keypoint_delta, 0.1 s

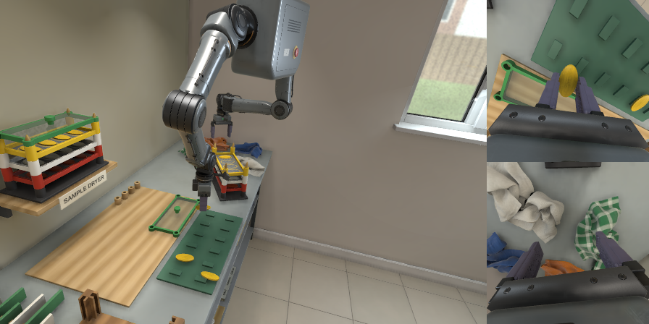R -72 564 1535, 0 100 0, -90 0 -45, 94. L -95 661 949, 1 100 0, 14 0 -99, 31. Base. Camera 1546, 5 43 90, 99 -11 0

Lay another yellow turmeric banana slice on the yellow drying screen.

R500500500 L499481550500500504499500495 B500500500
